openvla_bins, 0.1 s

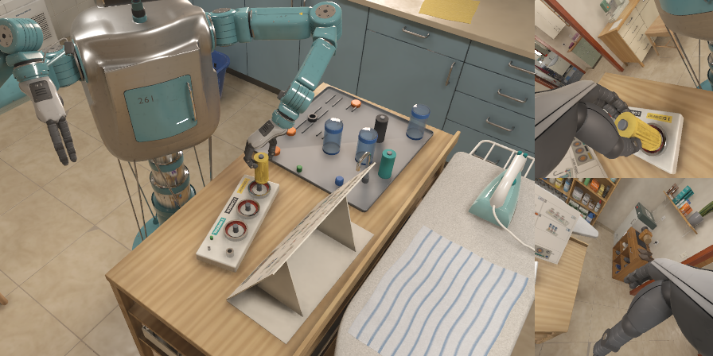R -427 -80 1054, 1 70 72, 43 65 -63, 96, tips 15 -12 123, 21 106 124, 4 106 125. L -18 -53 1437, 0 69 72, 88 -34 32, 34, tips 15 -21 124, 24 -71 126, 6 -71 126. Base. Camera 1142, 0 -70 -72

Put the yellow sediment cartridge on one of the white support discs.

128 128 128 128 128 128 255 128 128 128 128 128 128 128 128 128 127 130 127 128 128 128 52 128 128 128 128 128 128 128 128 128 128 128 128
